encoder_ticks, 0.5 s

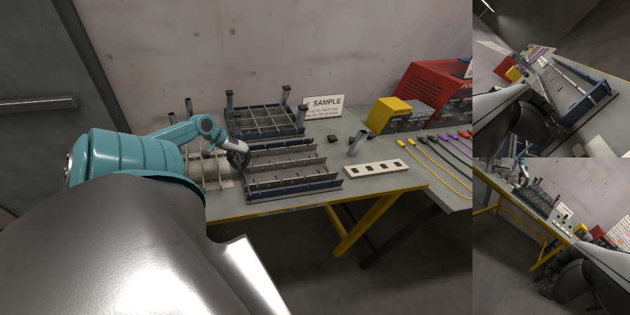R joints 106 71 -110 100 117 -51 -43, 461 -318 225, 0 1 -100, 50 87 1, 13, tips 15 33 124, 21 61 125, 5 60 125. L joints -29 50 32 97 84 -54 -42, 336 520 66, 7 -4 -100, -95 31 -8, 12, tips 15 -33 124, 21 -60 125, 5 -61 126. Torso joints 397. Base. Head 62 44. Camera 79 72 607, 34 63 -70, 88 -48 0
3256,2861,791,3184,3383,1471,1556,13,15,33,124,21,61,125,5,60,125,1715,2622,2414,3148,3005,1437,1571,12,15,-33,124,21,-60,125,5,-61,126,397,0,0,2048,2749,2549

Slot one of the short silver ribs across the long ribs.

3257,2862,791,3185,3382,1471,1557,13,15,33,125,20,61,125,5,60,125,1683,2618,2462,3165,3020,1415,1566,13,15,-33,124,21,-61,126,4,-61,126,397,0,0,2048,2748,2549
